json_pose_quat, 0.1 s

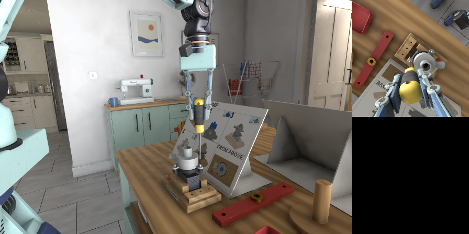R 556 33 272, 0 0 -100, -90 44 0, 30. Base. Camera 362 -501 374, 22 95 -20, 97 -23 -4
{"arm": {"position": [0.556, 0.033, 0.272], "rotation": [0.000, -0.529, 0.848, 0.002], "gripper": 0.030}, "base": [0.000, 0.000, 0.000]}

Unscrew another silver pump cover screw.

{"arm": {"position": [0.554, 0.034, 0.272], "rotation": [0.000, -0.291, 0.957, 0.001], "gripper": 0.021}}
